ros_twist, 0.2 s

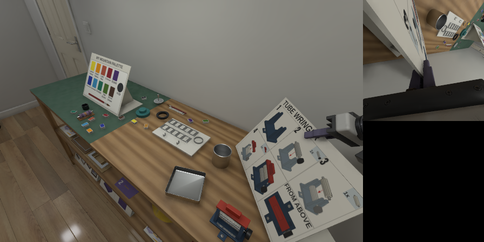R 669 -397 252, 59 41 -70, -1 87 49, 3. Base. Head 0 37. Camera 257 -1 616, 80 0 -60, 0 -100 0

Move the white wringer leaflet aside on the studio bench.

twist: {linear: {x: 0.000, y: 0.003, z: -0.010}, angular: {x: 0.00, y: 0.00, z: 0.00}}
gripper: {position: 0.000}
cmd_vel: {linear: {x: 0.000, y: 0.000}, angular: {z: 0.00}}
head: {pan: 0.00, tilt: 0.00}
